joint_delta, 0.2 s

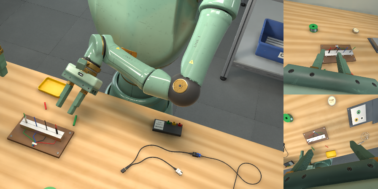R joints 99 48 -82 96 135 -123 91, 508 -260 276, 0 0 -100, 0 -100 0, 110. L joints 64 5 -99 109 39 -117 132, 432 -78 114, 81 -16 -57, -19 -98 0, 35. Torso joints 325. Camera 946 325 914, -62 -21 -75, -39 92 8

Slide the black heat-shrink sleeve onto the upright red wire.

L500499523525525457501510
